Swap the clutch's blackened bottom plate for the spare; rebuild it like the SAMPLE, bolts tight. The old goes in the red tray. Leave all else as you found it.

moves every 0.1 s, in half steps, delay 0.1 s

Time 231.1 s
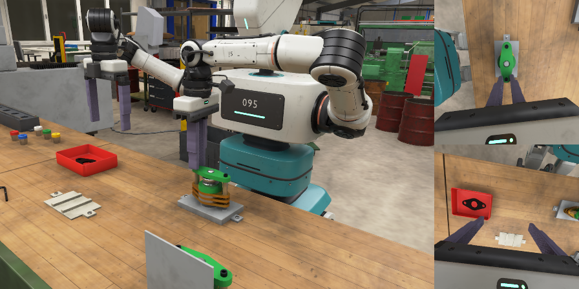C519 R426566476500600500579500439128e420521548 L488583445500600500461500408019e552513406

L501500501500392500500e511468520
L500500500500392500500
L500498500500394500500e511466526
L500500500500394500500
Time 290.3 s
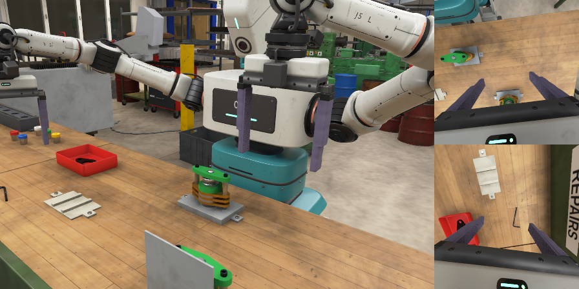C519 R373576454499600499417499444127e413524516 L526557391500600501581500441128e597513393

hold
hold
hold
hold
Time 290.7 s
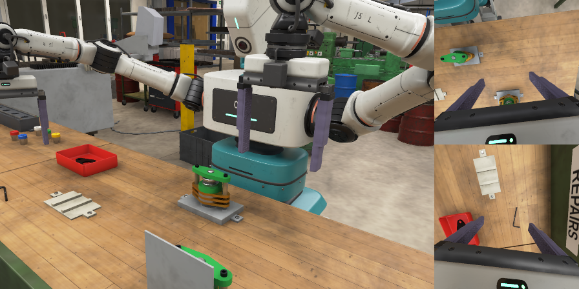C519 R373576454500600500417499444127e413524516 L526557391500600501581500441128e597513393

hold
hold
hold
hold
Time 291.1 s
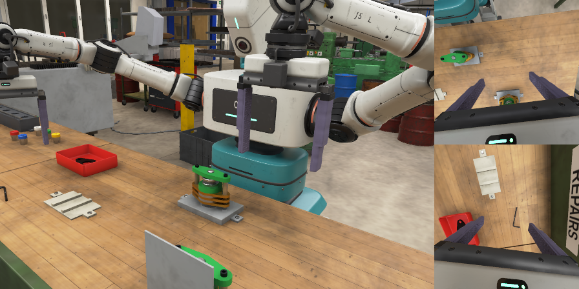C519 R373576454500600500417499444127e413524516 L526557391500600501581500441128e598513393

done
